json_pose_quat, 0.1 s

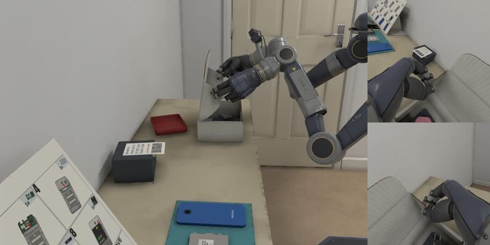R 609 -175 1025, 75 36 -55, 43 -90 1, 0, tips 17 38 124, 25 54 127, 6 51 124, -10 42 56, -22 42 51. L 606 43 1024, 76 -34 -56, -42 -91 0, 0, tips 17 -39 124, 24 -55 126, 6 -52 123, -10 -43 56, -22 -42 51. Base. Camera 558 1099 1343, 14 -92 -37, -99 -14 -4
{"right": {"position": [0.609, -0.175, 1.025], "rotation": [0.102, -0.859, -0.196, -0.462], "gripper": 0.000, "thumb": [0.017, 0.038, 0.124], "index": [0.025, 0.054, 0.127], "middle": [0.006, 0.051, 0.124], "ring": [-0.010, 0.042, 0.056], "little": [-0.022, 0.042, 0.051]}, "left": {"position": [0.606, 0.043, 1.024], "rotation": [0.099, 0.862, -0.189, 0.461], "gripper": 0.000, "thumb": [0.017, -0.039, 0.124], "index": [0.024, -0.055, 0.126], "middle": [0.006, -0.052, 0.123], "ring": [-0.010, -0.043, 0.056], "little": [-0.022, -0.042, 0.051]}, "base": [0.000, 0.000, 0.000]}

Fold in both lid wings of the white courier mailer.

{"right": {"position": [0.588, -0.170, 1.003], "rotation": [0.115, -0.843, -0.203, -0.485], "thumb": [0.016, 0.050, 0.120], "index": [0.022, 0.045, 0.124], "middle": [0.006, 0.049, 0.123], "ring": [-0.010, 0.044, 0.056], "little": [-0.022, 0.042, 0.050]}, "left": {"position": [0.585, 0.038, 1.003], "rotation": [0.112, 0.845, -0.196, 0.485], "thumb": [0.017, -0.050, 0.120], "index": [0.022, -0.047, 0.124], "middle": [0.006, -0.050, 0.122], "ring": [-0.010, -0.043, 0.055], "little": [-0.021, -0.041, 0.051]}}
